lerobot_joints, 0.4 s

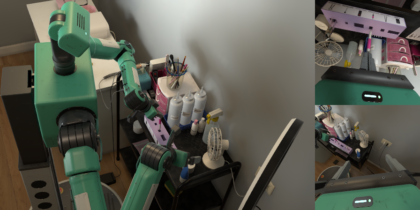R joints 6 62 27 143 -92 86 -8, 420 -319 461, 60 43 -67, 73 -63 25, 110. L joints 49 34 -86 131 9 -105 96, 462 115 179, 65 13 -74, -20 98 0, 1. Torso joints 766. Base. Camera 91 -1035 1527, 20 66 -73, 97 -21 8
{"right_j1.pos": 6.5, "right_j2.pos": 62.5, "right_j3.pos": 27.3, "right_j4.pos": 143.3, "right_j5.pos": -92.0, "right_j6.pos": 85.6, "right_j7.pos": -7.8, "right_grip.pos": 100, "left_j1.pos": 48.8, "left_j2.pos": 34.1, "left_j3.pos": -85.9, "left_j4.pos": 131.1, "left_j5.pos": 9.5, "left_j6.pos": -104.9, "left_j7.pos": 96.4, "left_grip.pos": 1, "t1.pos": 766.3, "forward.pos": 0.0, "left.pos": 0.0, "turn_left.pos": 0.0}

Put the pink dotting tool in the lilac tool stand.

{"right_j1.pos": 6.5, "right_j2.pos": 62.5, "right_j3.pos": 27.3, "right_j4.pos": 143.3, "right_j5.pos": -92.0, "right_j6.pos": 85.6, "right_j7.pos": -7.8, "right_grip.pos": 100, "left_j1.pos": 48.0, "left_j2.pos": 34.3, "left_j3.pos": -86.4, "left_j4.pos": 130.0, "left_j5.pos": 8.4, "left_j6.pos": -103.6, "left_j7.pos": 96.6, "left_grip.pos": 0, "t1.pos": 766.3, "forward.pos": -0.1, "left.pos": 0.1, "turn_left.pos": 0.0}
